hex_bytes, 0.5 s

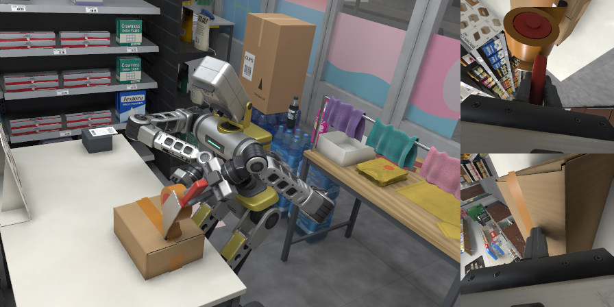R -117 839 1185, -54 56 -62, 48 82 32, 0. L -31 647 966, -75 66 0, 47 54 -70, 22. Base. Camera 956, 5 46 89, 99 -12 0

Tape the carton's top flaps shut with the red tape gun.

800800800800800800FFF79F99678E8DA80C754FFC800800800
